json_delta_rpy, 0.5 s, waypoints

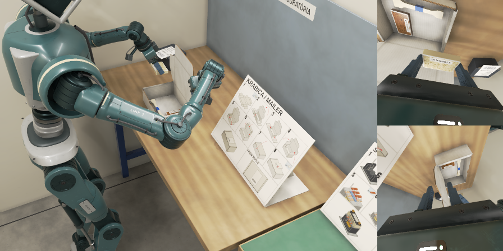R 533 -70 220, 4 57 -82, -99 13 4, 34. L 486 227 178, 43 -3 -90, 8 100 0, 79. Base. Camera -72 -1196 1136, 34 68 -65, 90 -44 1

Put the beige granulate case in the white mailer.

{"right": {"position": {"x": 10.4, "y": -2.2, "z": -11.3}, "rotation": {"roll": 0.7, "pitch": -0.7, "yaw": 2.6}}, "left": {"position": {"x": -2.1, "y": -59.5, "z": -57.8}, "rotation": {"roll": -0.2, "pitch": 0.9, "yaw": 0.0}, "grip": 0.68}, "base": {"forward": 0.0, "left": 0.1, "turn_left": 0.0}}
